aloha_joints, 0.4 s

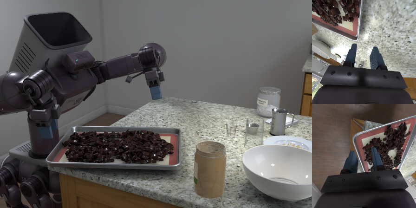R joints 109 108 -49 74 114 -115 -19, 658 -589 152, -12 25 -96, -36 89 27, 38. L joints 149 37 -76 73 90 -82 95, 814 -115 157, 35 -21 -91, -36 87 -34, 37. Torso joints 48. Camera 1460 -1389 592, -43 85 -31, 89 45 -1
[2.594, 0.639, -1.328, 1.278, 1.571, -1.433, 1.665, 0.40, 1.909, 1.890, -0.864, 1.284, 1.989, -2.014, -0.328, 0.40, 0.048]

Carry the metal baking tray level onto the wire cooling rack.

[2.597, 0.641, -1.325, 1.279, 1.574, -1.438, 1.665, 0.40, 1.913, 1.890, -0.859, 1.284, 1.989, -2.022, -0.323, 0.40, 0.049]
